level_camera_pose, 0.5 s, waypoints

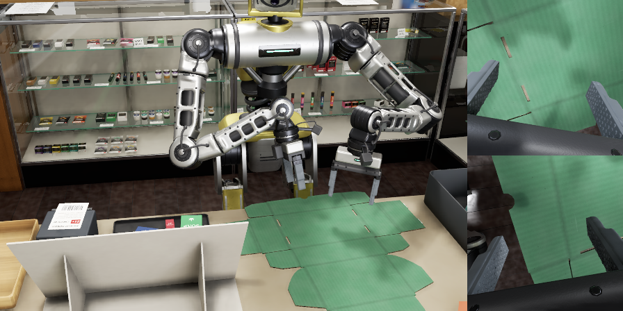R 174 742 1241, 21 94 -26, 22 -30 -93, 85. L 309 728 1147, -10 99 -13, -95 -5 30, 94. Base. Camera 818, 0 47 88, 100 0 0
R544686560521594474522470407085 L577682537490599487405495530094 B500500500

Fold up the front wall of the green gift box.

R544686561521594474521469407085 L570677520488597481415500552094
